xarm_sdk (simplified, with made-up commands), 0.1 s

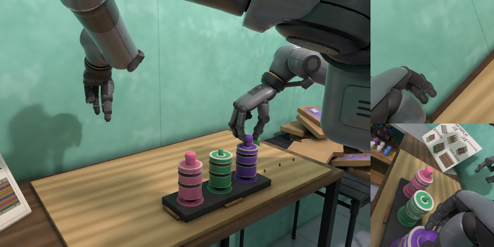R 411 -90 158, 3 -1 -100, 47 88 1, 16, tips 17 31 123, 25 63 124, 6 65 124, -14 43 57. L 694 175 211, 0 1 -100, -96 26 0, 60, tips 17 -9 123, 27 -85 124, 6 -85 125, -13 -40 66. Camera -78 561 447, 72 -63 -31, -66 -75 0
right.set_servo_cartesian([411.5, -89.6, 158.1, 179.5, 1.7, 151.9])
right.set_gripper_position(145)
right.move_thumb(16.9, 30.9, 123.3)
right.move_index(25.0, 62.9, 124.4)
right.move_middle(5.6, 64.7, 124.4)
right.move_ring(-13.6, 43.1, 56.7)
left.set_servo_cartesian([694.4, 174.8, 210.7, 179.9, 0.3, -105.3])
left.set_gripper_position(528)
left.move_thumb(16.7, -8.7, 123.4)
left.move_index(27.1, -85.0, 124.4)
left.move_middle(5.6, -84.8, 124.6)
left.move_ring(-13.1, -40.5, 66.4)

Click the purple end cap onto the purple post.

right.set_servo_cartesian([411.7, -90.2, 151.1, 179.4, 2.0, 151.9])
right.set_gripper_position(13)
right.move_thumb(22.2, 68.8, 105.3)
right.move_index(23.0, 43.5, 117.2)
right.move_middle(5.6, 43.9, 114.5)
right.move_ring(-13.5, 43.3, 56.8)
left.set_servo_cartesian([694.6, 174.8, 210.8, 179.9, 0.3, -105.3])
left.set_gripper_position(530)
left.move_thumb(16.9, -8.7, 123.5)
left.move_index(27.0, -85.4, 124.3)
left.move_middle(5.6, -85.0, 124.6)
left.move_ring(-13.1, -40.4, 65.7)
